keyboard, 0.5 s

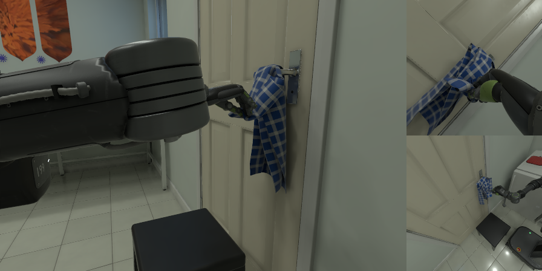R 106 64 620, 63 74 23, 70 -67 25, 0, tips 20 49 112, 24 68 113, 10 59 117, -11 57 111, -28 72 99. Camera 974, 0 20 98, 100 1 0

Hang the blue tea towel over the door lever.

> d27 f68 w19 k1 e5 j3 little 0 -1 0
